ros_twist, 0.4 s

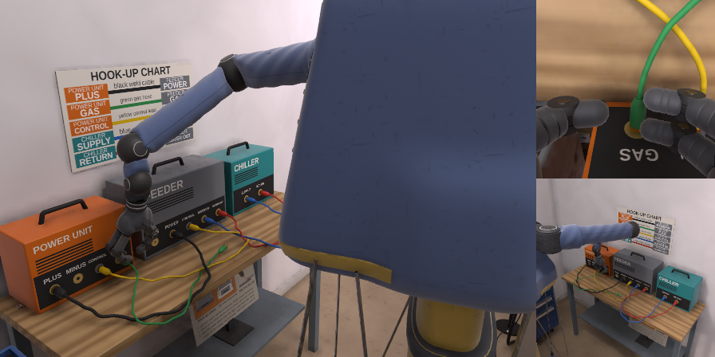R 771 -153 78, 25 -5 -97, 27 96 2, 28, tips 0 -26 159, 15 24 160, -15 24 160. Base. Camera -77 784 719, 36 -88 -31, -93 -38 -1

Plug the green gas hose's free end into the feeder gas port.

twist: {linear: {x: -0.100, y: -0.111, z: 0.035}, angular: {x: 0.32, y: -0.34, z: -0.54}}
gripper: {position: 0.028}
thumb: {thumb_x: 0.000, thumb_y: 0.000, thumb_z: 0.000}
index: {index_x: 0.000, index_y: 0.000, index_z: 0.000}
middle: {middle_x: 0.000, middle_y: 0.000, middle_z: 0.000}
cmd_vel: {linear: {x: 0.000, y: 0.000}, angular: {z: 0.000}}
